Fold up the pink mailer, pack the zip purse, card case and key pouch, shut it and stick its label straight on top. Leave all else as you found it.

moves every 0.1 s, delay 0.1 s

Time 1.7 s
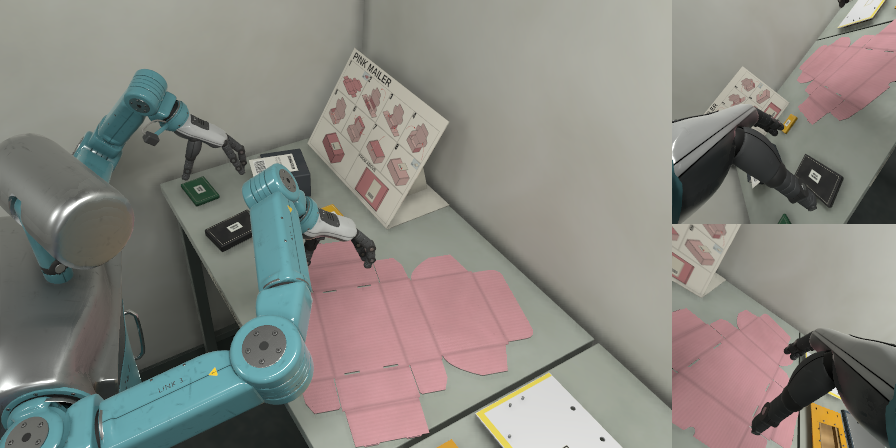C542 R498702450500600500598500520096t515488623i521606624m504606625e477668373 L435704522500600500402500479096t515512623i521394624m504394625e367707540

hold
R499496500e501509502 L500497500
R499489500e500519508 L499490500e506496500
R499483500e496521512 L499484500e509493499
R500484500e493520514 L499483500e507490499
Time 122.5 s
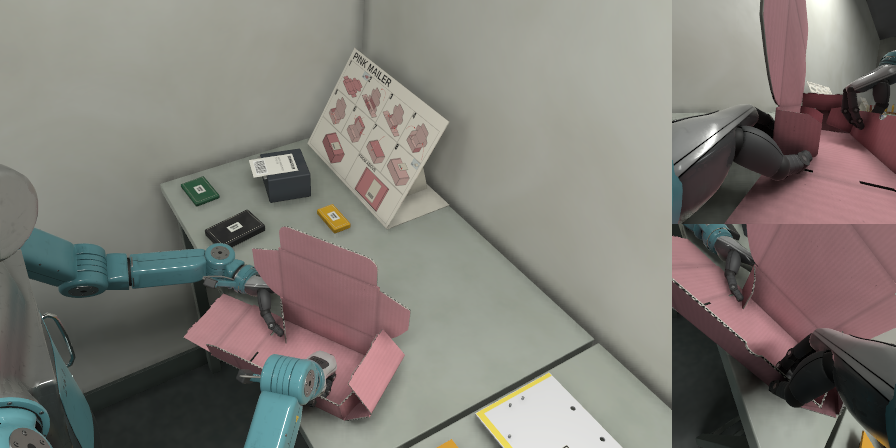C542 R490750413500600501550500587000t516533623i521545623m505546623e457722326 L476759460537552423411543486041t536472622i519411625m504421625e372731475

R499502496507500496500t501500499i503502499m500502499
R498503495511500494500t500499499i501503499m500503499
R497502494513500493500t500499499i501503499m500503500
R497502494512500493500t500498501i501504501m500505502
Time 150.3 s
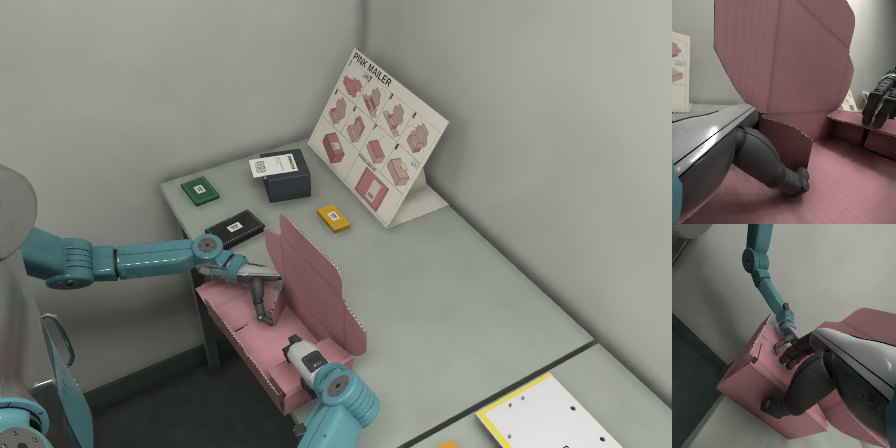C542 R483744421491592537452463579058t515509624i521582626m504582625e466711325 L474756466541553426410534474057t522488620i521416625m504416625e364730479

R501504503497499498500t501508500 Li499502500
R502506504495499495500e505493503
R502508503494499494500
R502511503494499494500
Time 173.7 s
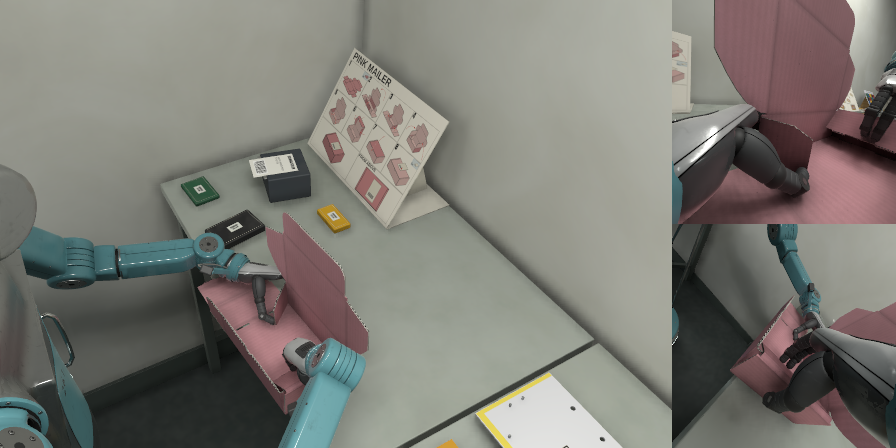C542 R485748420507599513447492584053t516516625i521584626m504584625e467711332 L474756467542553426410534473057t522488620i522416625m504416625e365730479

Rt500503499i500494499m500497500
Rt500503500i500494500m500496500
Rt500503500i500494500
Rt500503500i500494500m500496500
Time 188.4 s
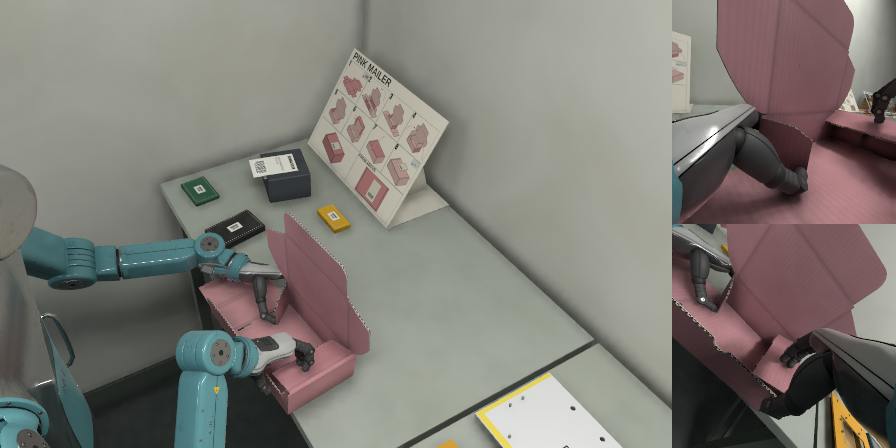C542 R475741418517598504579484559062t515508624i521585626m504586625e443733338 L475755467542553426410534474056t520487620i521415625m504416625e366730479

R507502505503501496500
R508503506
R508504506498500499500t501501500
R507504507495500500500
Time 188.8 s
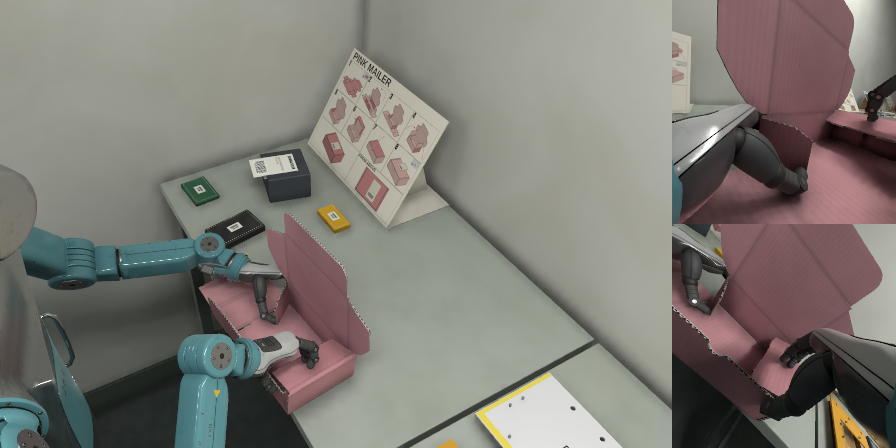C542 R478741420522597507579479558064t514506624i521585626m504585625e442733337 L475755467542553426410534473056t520487620i521415626m504416625e366730479

R505505506493500502500t501503501
R504506504493500503500
R502505502495500502500
Rt501505500
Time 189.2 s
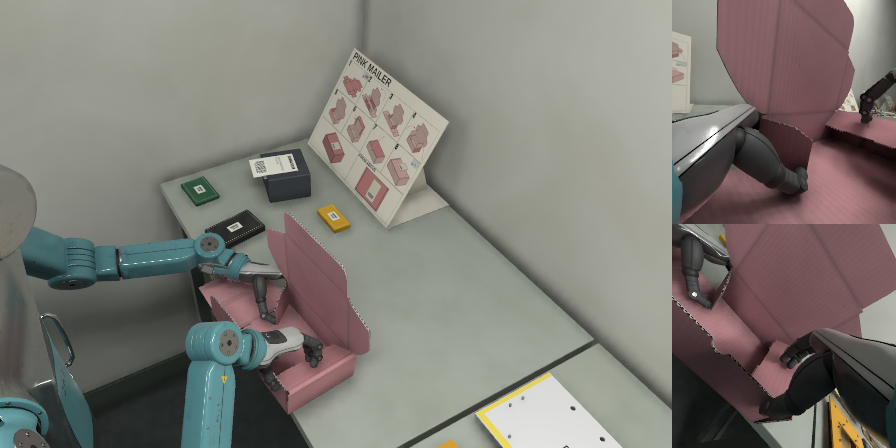C542 R479742421520598498579485559064t515505625i521585626m504584625e444732342 L475755467542553426410534473056t520487620i521415626m504416625e366730479

R502504501 Li500505499
Rt501505499m500501501
R502504501t501506500
R501506502498498500500t501506500
R501508503496497500500
R501510504493496501500t501507500m500502502
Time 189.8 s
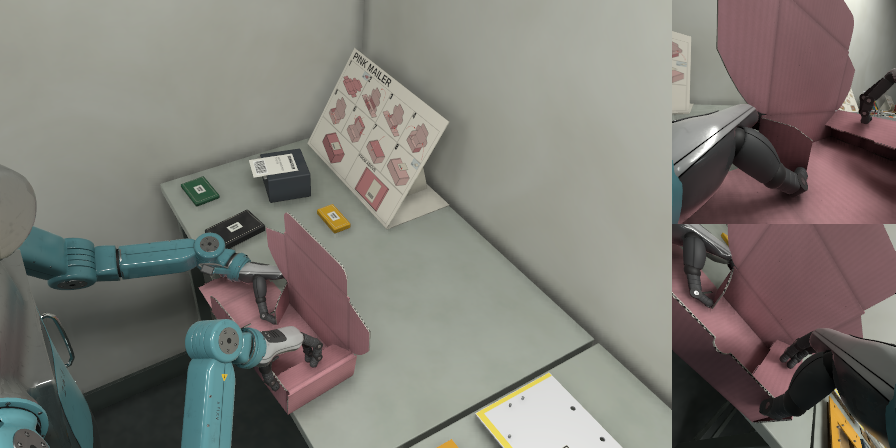C542 R479742421520598497578485561064t515506624i521585626m504585625e445731343 L475755467542553426410534473056t520487620i521415625m504416625e366730479

R500513505492496501500t502507500 Li500506500
R501515503491496500500
R502516501491496499500t503508500
R504517499492497499500t503509500m501500501
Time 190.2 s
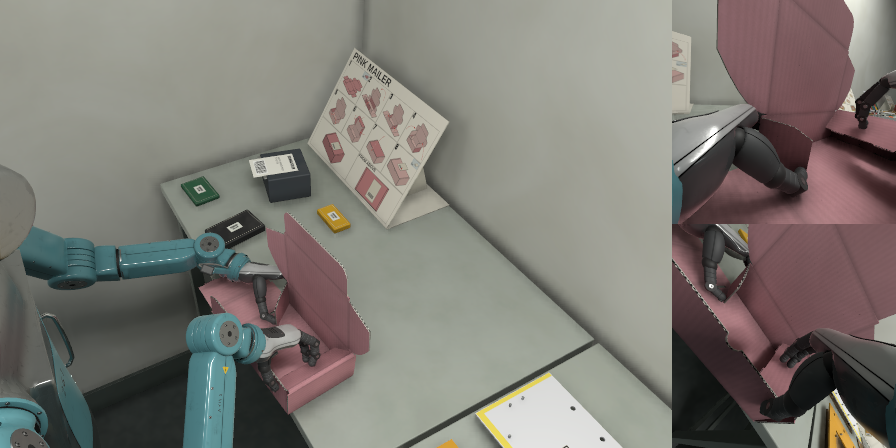C542 R478744422522597490575490566065t514506624i521585626m504586625e446730346 L475755467542553426410534473056t520487620i521415625m504416625e366730479

R505519497493499500500
R506519496494500501500t502510500
R506518495494501502500t501511500m500499502
hold
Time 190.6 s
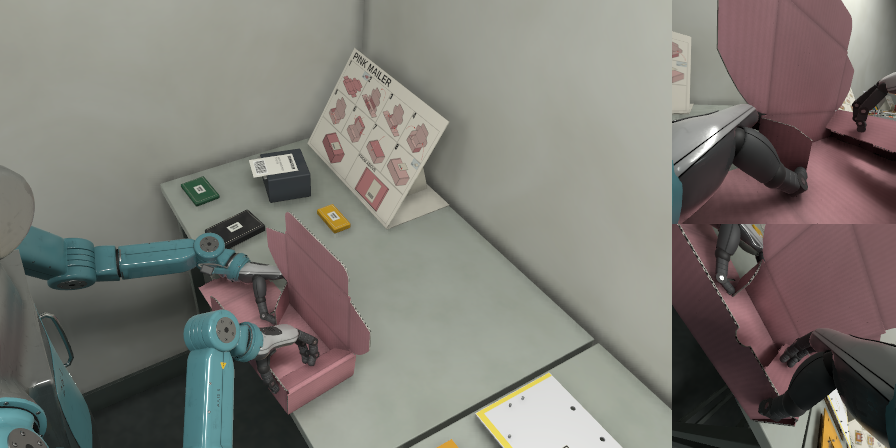C542 R478745423527595483571492570066t516505624i521585626m505587624e447729347 L475755467542553426410534473056t520486620i521415625m504416625e366730479

Rt501512500m499499503
Rm499498504 Li500507501
Rt500513500
L498516500
Rt500514501 L499512501i501507500
Rt500514500m499497503 L500507504
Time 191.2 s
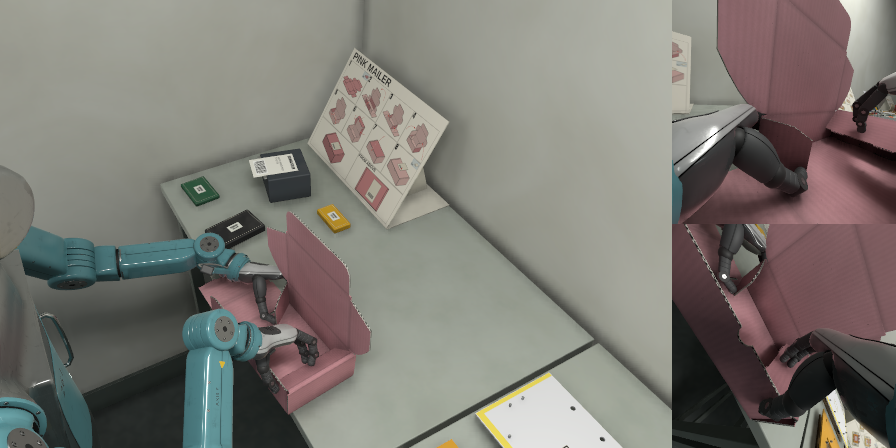C542 R478745423529594482570492571065t516506624i521585626m504587625e447729347 L475755467542553426410534473056t520487620i521415626m504416625e366730479

Rt500515500 L500501508505500498500
L500495513504499498500
Rm500497504 L495495521501495500500
Rt500516500m500496504 L489498529497491501500
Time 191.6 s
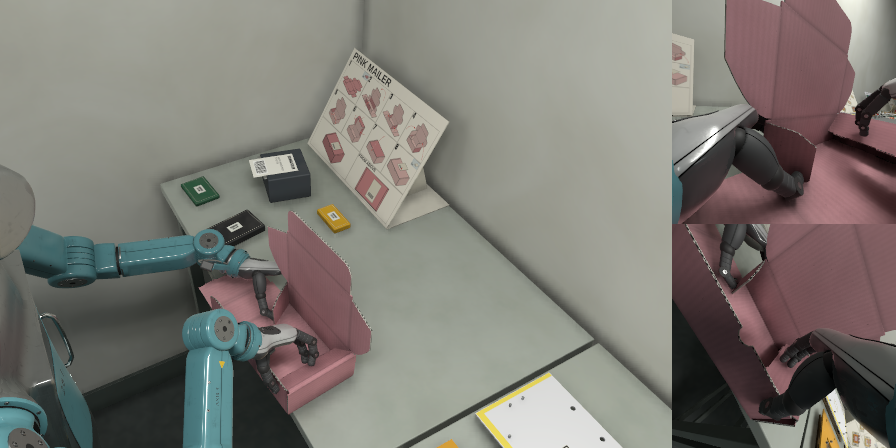C542 R478745423529594482570492571065t515506625i521585626m504587625e447729347 L475754469542553426410534473056t513488620i522418626m504416625e366729480

L485502534494488502500t486507496i499496499
Rt501515499 L485503533492487503500t495506499i499494499
Rt501504499m499496500 L486502527493489502500
Rt501503499 L490502520495493501500t501506501i500497500
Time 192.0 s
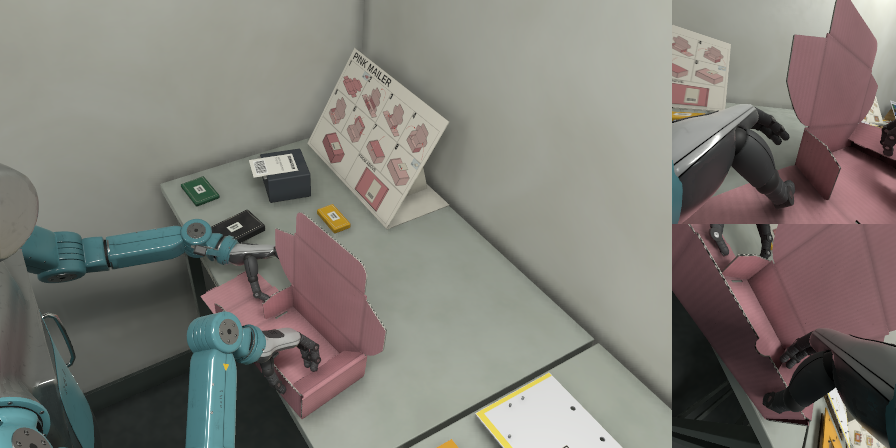C542 R479748422527594481571494570055t515516625i521585626m504586628e447729346 L470751482552548429415528456060t498492618i521419625m504416625e357729483

R503509497t500501500 L496502510497496501500t502504501e493498503
Rt501500500m500495500 Lt506503501
Rt500497500m500497499 Lt507500501
Rt500496500 Lt512495503
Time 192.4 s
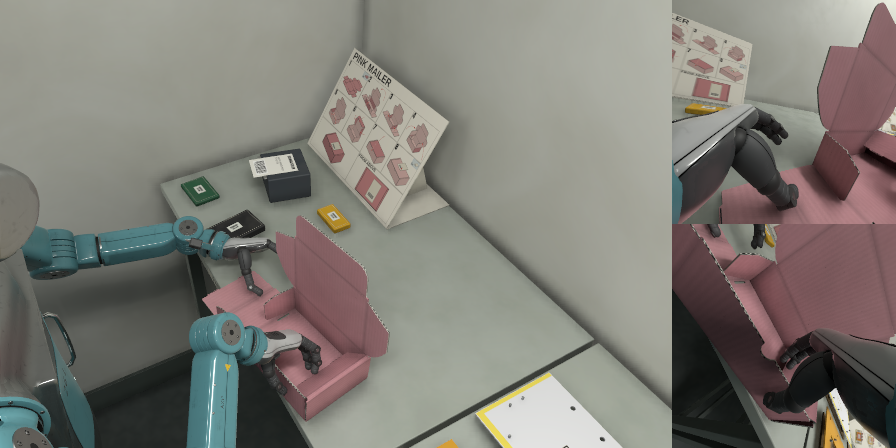C542 R480749422526594480571495570054t515516624i521585626m503584627e447730346 L468751487556545431418524449066t501497620i521416625m504416625e354728485

Rt500494500m500500499 L500500500t511493503
Rt500495500m501501499 Lt508493503
Rt500496500 Lt504497502
R501501500500500502500m501502499
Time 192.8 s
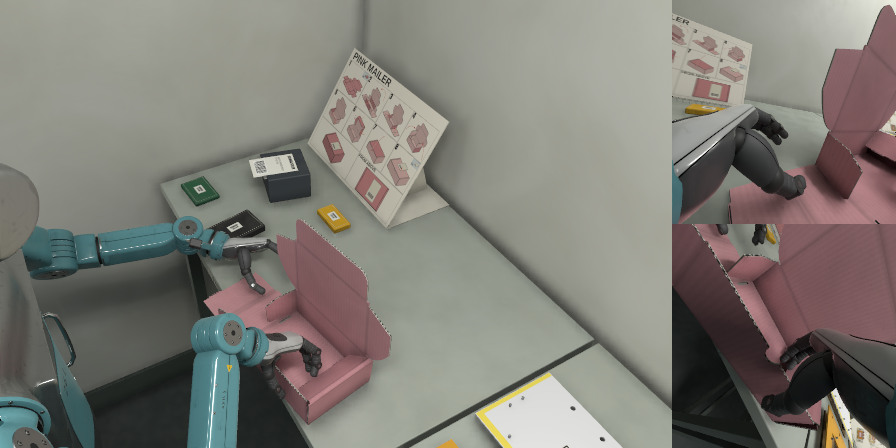C542 R480749421525594479572496569058t515511624i521585626m504583626e447730346 L468751487556545431418524449061t514491623i521416625m504416625e354728485

R503501501502499506500
R505502502503498511500
R506503503504498514500m500502500e510494498
R505504502504499516500m499501500e514491496
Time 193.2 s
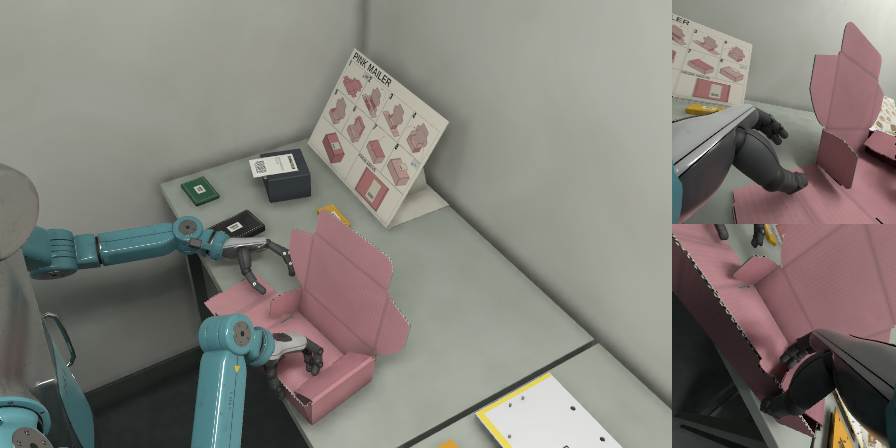C542 R481750422517597482571501570061t515508624i521585626m505584625e447729346 L467751487556545431418524449060t515491624i521416625m504416625e354728485

R504505500504502517500e511493496
R501508498504503515500e503498497
R499509498502503511500
R498510498501502507500m500500501
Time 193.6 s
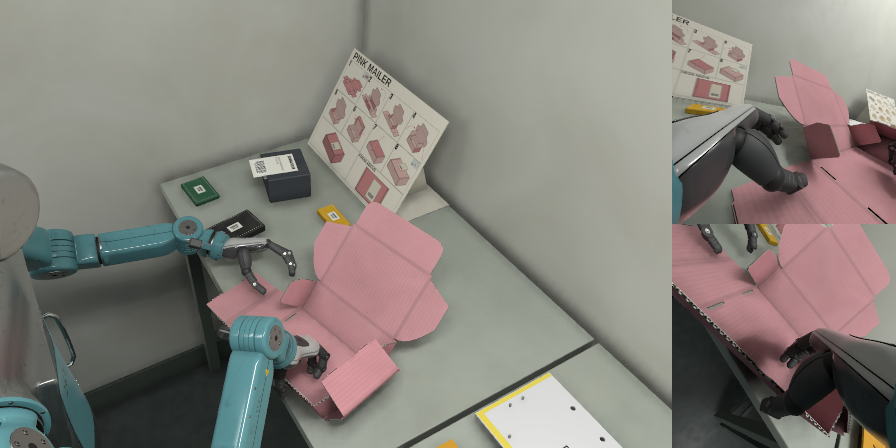C542 R481752422494599488570513570062t515508624i521585626m504585625e451727345 L468751487556545431418524449060t515491624i521416625m504416625e354728485

R497511498
R498511498499500501500
R497512497
R497513497
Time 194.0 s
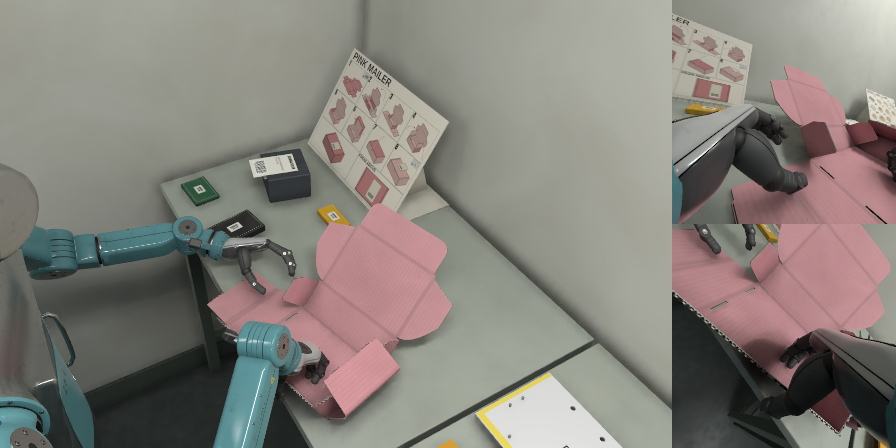C542 R480755422489599490571515569062t515508624i521585625m504585625e450727344 L467751487556545431418524449060t515491624i521416625m504416625e354728485

hold
Rm501500500
Ri501501500
hold
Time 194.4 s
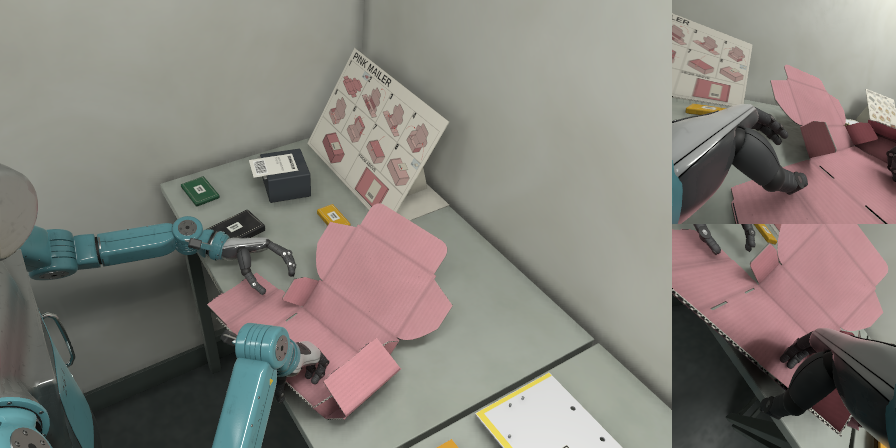C542 R480755422490599491571514569062t515508624i521585625m504585625e450728343 L467751487556545431418524449060t515491624i521416625m504416625e354728484

R498512497496497503500m501501501 L499499501501498501500
R499511496494494504500 L497497501501495504500
R500510496492491506500i501501501 L495496501500492507500
R501510496491489506500 L494493500500491507500e481485517
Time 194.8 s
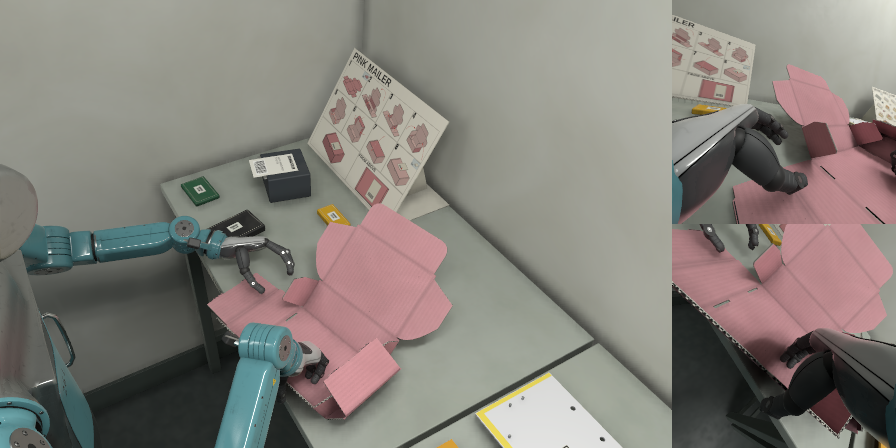C542 R481755421489599489567516572062t515508624i521586625m505585625e451727343 L466750487558548434419521445060t515491624i521416625m504416625e352727486

R501510496491488506500 L493491499501490507500e483490510
R502511495491486506500m500502501 L493490497500489508500e486502497
R503511495490484506500m499502500 L492488498500487509500e491515482
R503511494490482505500 L489488498500485511500e494520474
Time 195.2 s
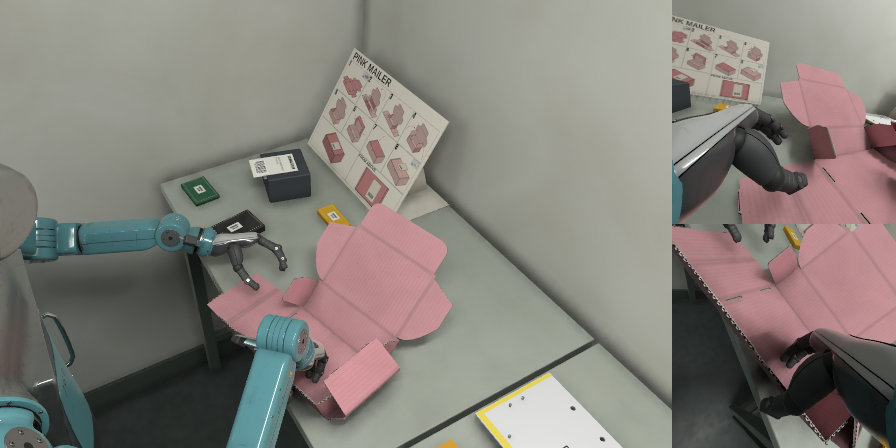C542 R482754421487597480552524582062t515508624i521586625m505585626e455723345 L463747487561556444427513433060t515491624i521416625m504416625e345724490

R503512494490482504500i501499501 L486488497501484511500e496519474
R503512494490482503500 L482487492500485512500e497515476
R503512493490481503500i501498501m500499500 L478486487499486512500
R503513493491481503500t499501500m500499500 L476486485499486513500
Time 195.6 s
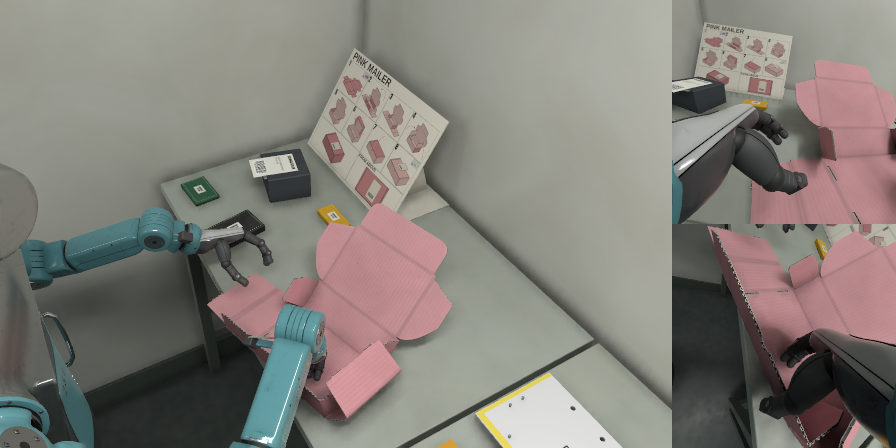C542 R485753421491595470529532590064t516508624i521587625m504586625e459719348 L456741485562566458442503419060t515491624i521416625m504416625e342731480

R503513493492481502500i501497501 L476487483499487513500
R503514493492481502500i501496501 L477487483500488512500
R503514492492481501500t498501500 L479488484501491511500
R503514492493484501500i502495500 L485493487504498509500
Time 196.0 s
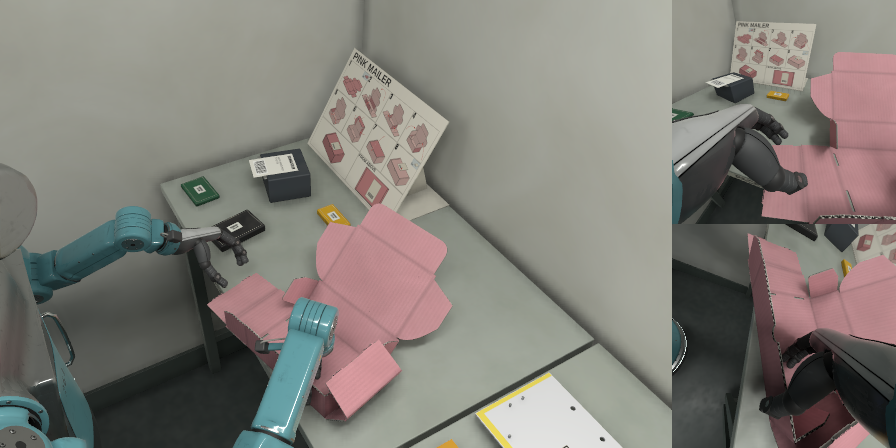C542 R487753421499594465504535594063t516508624i520587626m504586626e462714351 L445735479558576470459494409060t515491624i521416625m504416625e343735473

R503514492493488501500 L493498490507507505500
R502514492494492500500 L497501492510513503500
Rt496502500 L498502493511514502500
Rt495503500 L498503493511515501500
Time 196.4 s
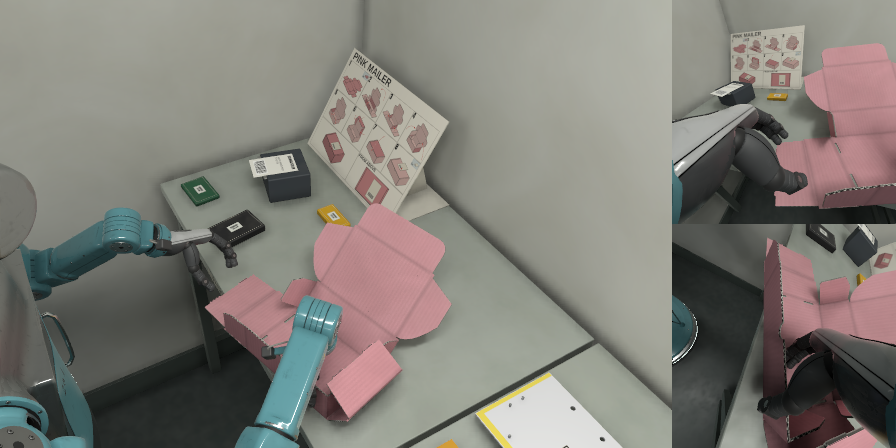C542 R487753420505593464491537593062t518507624i521583625m504585625e463713352 L440734475550583474451502413060t515491624i521416625m504416625e343734475

Rt494503500i502500501 L498503493511515501500
L498502493511515501500e489489516
Rt493504500i502501501 L499502493511514501500e491489516
Rm500501500 L499502494511514501500
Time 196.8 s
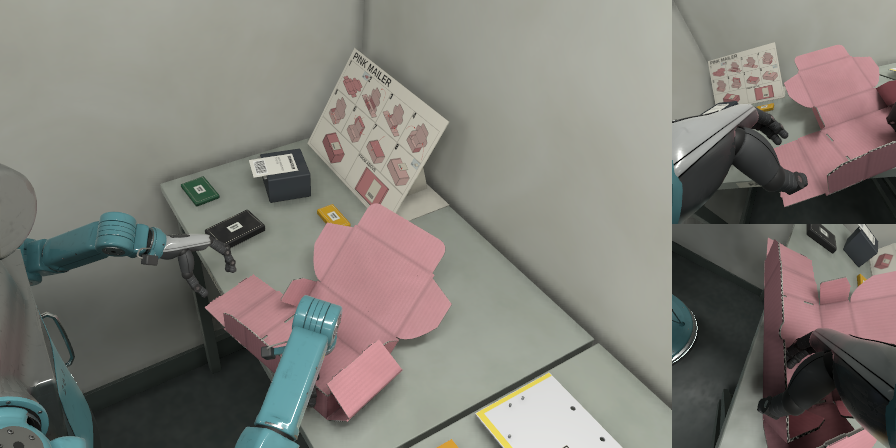C542 R487753420505593464491537593062t518506624i521583625m504585625e463713352 L439735472544587478433516427060t515491624i521416625m504416625e338730481

Rt492505500i502502501 L498502494511514501500
L498502494511514501500
Ri502502501 L498502494511515501500
Rt492505500 L498502494511515501500
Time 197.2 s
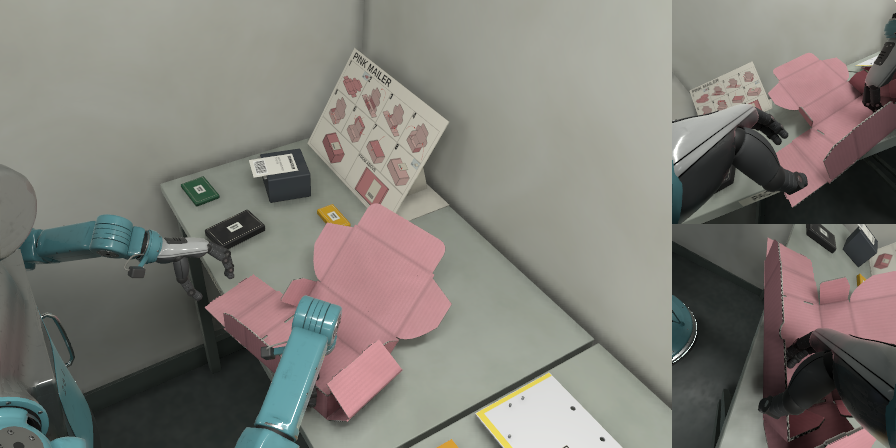C542 R487753420505593464492537593062t517507625i521584626m504586625e463713352 L437736470540590484421525444060t515491624i521416625m504416625e334726486

Rt492505499i502503500 L498503493511514501500
L499502494511514501500
Rt492505499 L498502494511514501500
Rt491505499i502503501 L498503494511514501500
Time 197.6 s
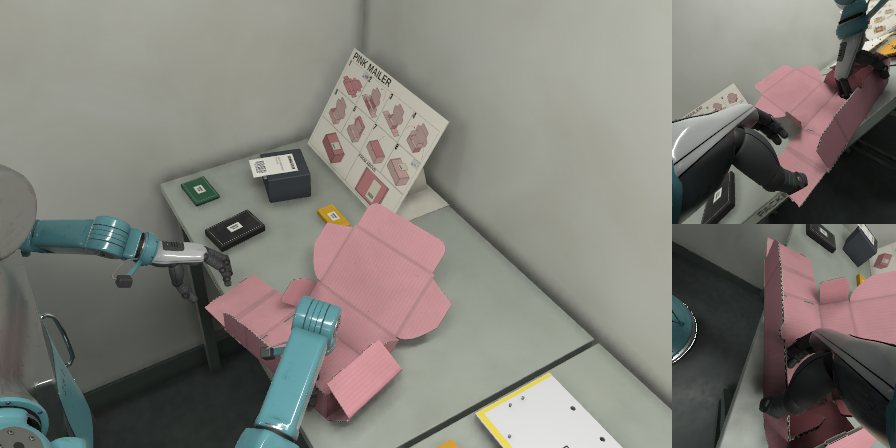C542 R487753420505593464492536593061t516509624i521584625m504586625e463713351 L436736467536593493410532470060t515491624i521416625m504416625e332720492

Ri502504501 L498503493511514501500
L498502493511514501500
Rt492504500 L498502494511514501500
R502513495 L498503494511514502500
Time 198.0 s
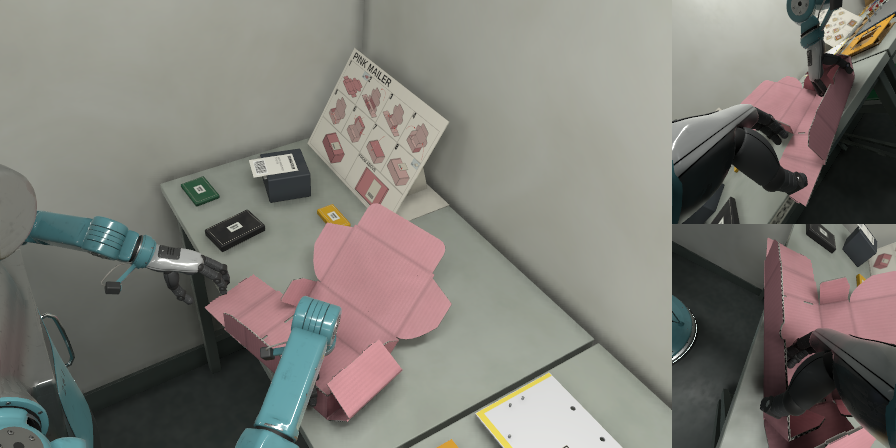C542 R487753420505593464492536593060t515509624i521584625m504586625e463713351 L434737464535594501406535495060t515491624i521416625m504416625e331716496

Rt492503500i503505501 L498503494511515502500
Ri503505500 L498503494511515501500
L498503494510514501500
L498503493511514501500
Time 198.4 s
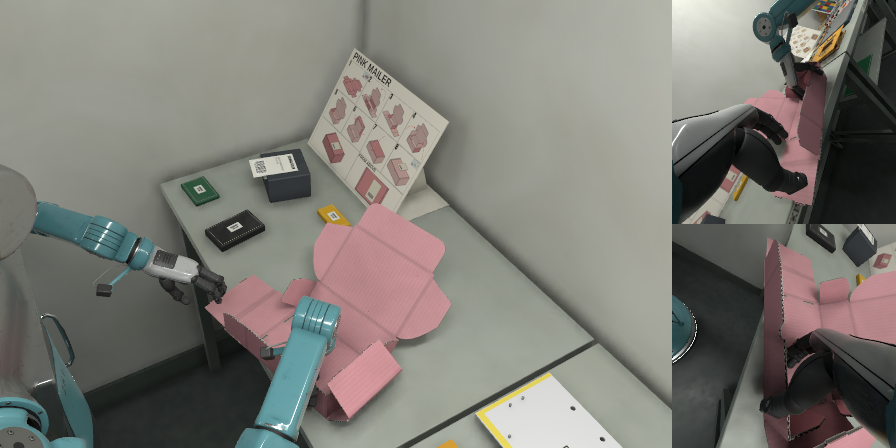C542 R487753420505593464492536593062t515508625i521584625m504586625e463713351 L432738462534593510408532521060t515491624i521416625m504416625e332711500

Ri503505500 L497503493511514501500
Rt492505499i503506501 L497502494511514501500
L498503494511514501500
L498503493511514501500
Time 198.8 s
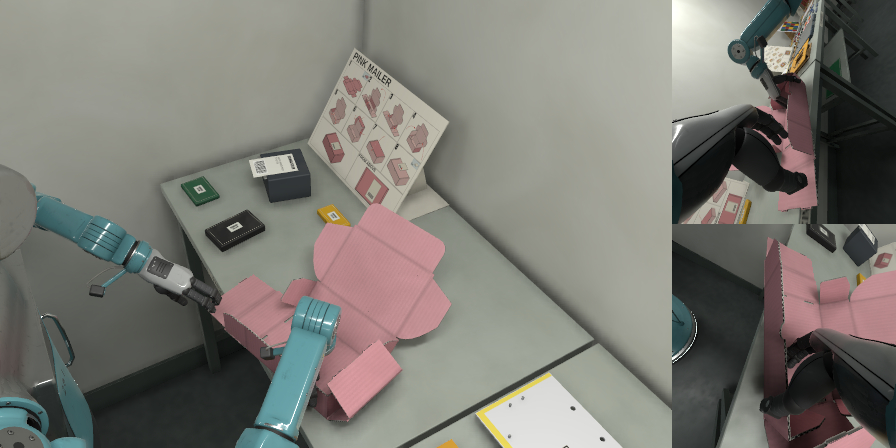C542 R487753420505593464492537593062t515508625i521584625m504586625e463713351 L430739459537591518414526545060t515491624i521416625m504416625e333707503

L498503493511514502500
L497503494511515502500
Rt491503499 L497503495511515501500
Ri503507500 L498503496509512501500
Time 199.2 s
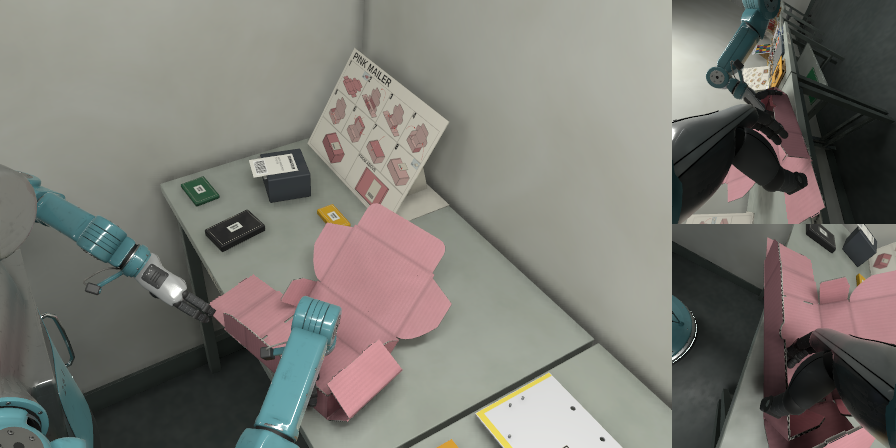C542 R487753420505593464492536593061t515509624i521584626m504586625e463713351 L429740457540588525426515566060t515491624i521416625m504416625e335705505

L500502496506508501500
L501502498503505501500
L501501500
Ri503508500 L501501501
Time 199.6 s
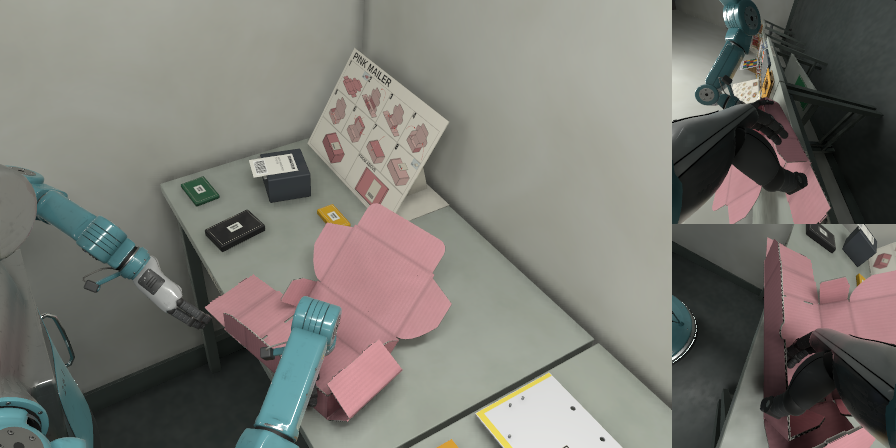C542 R487753420505593464492536593061t515509624i521584625m504586625e463713351 L428740455543586528434509574060t515491624i521416625m504416625e337703506

hold
Rt491503499
hold
Rt491502500
Ri504509500 L503502501
hold
Rt492503499
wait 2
Rt492503499 L502508499
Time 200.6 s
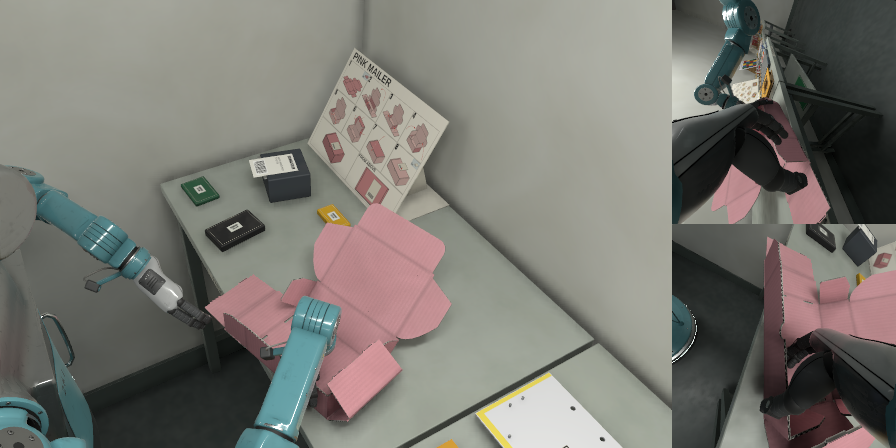C542 R487753420505593464492537593062t515508625i521585625m504586625e463713351 L428740455543586527434509574060t515491624i521416625m504416625e337703506

Rt492503499 L503517498500499500500
L504525497
Ri503510499 L506529498500498500500
L509526503
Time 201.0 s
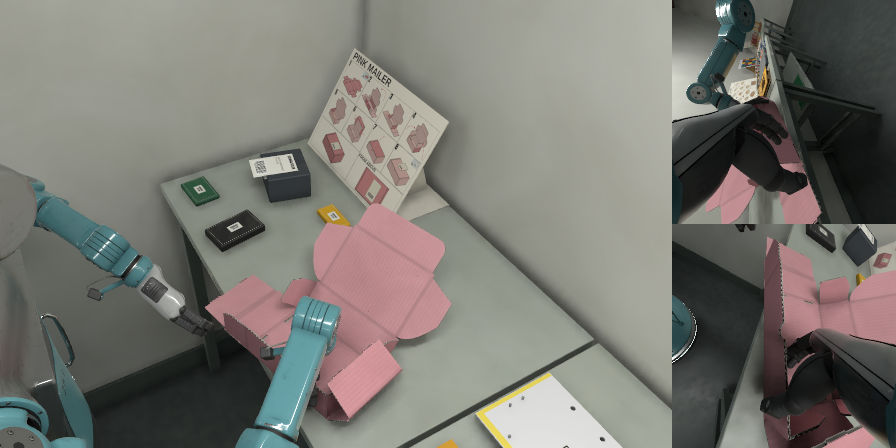C542 R488753420505593464492537593061t515509624i521585625m504586625e463713351 L429747454542586528433509574060t515491624i521416625m504416625e337707504

L514519510
Ri503510500 L520511517499500502500
R502513496495498502500 L524505521497500505500
L527502520494500509500
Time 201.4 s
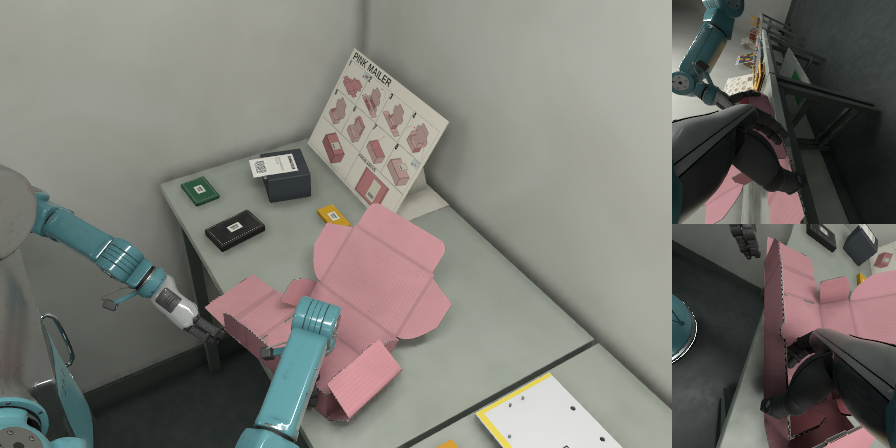C542 R488753420505593463492537593062t515509624i521585625m504586625e463713351 L434755458541587528432509573060t515491624i521416625m504416625e339710502

Ri503510501 L531500518492499512500
L535497514490497512500
Rt494502500 L538497509490496511500
L537496501490495511500m499499500
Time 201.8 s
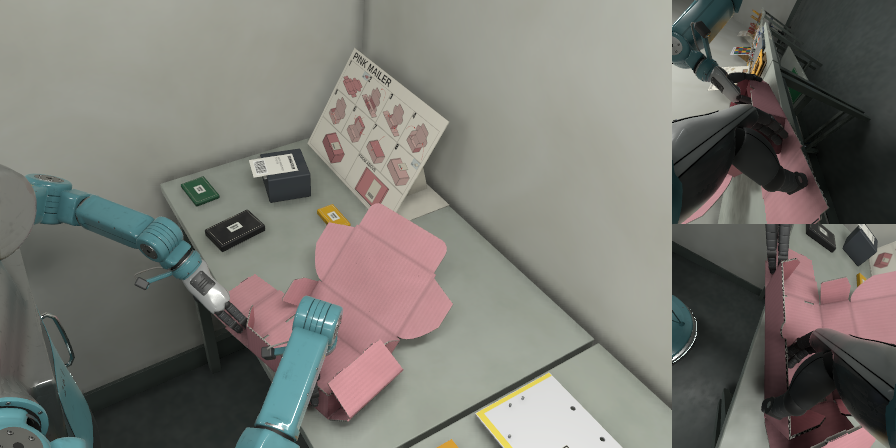C542 R488753420505593464492537593062t513509624i521585625m504586625e463713352 L444755464529593521430506572060t516491624i521416625m505416625e353707504

Rt495502500 L534497492491494511500m499498500
L528498481491492511500m499496500
L519500474491491511500
Rt496503500 L510501471491492510500m500499500
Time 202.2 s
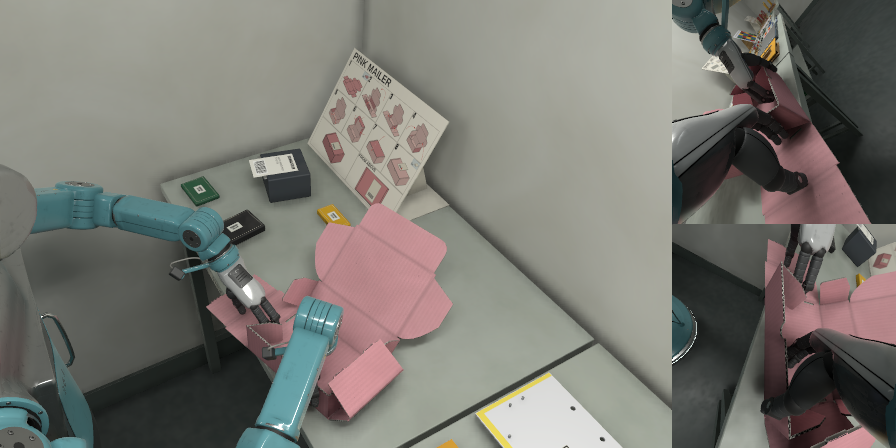C542 R488753420504593464492536593063t514508624i521585626m504586625e463713351 L459754461510599507423503564060t516491624i521416625m504416625e370709500

L503501473492494508500m500501500
L500501479494495505500
L499501486496497503500e503501498
L499501494
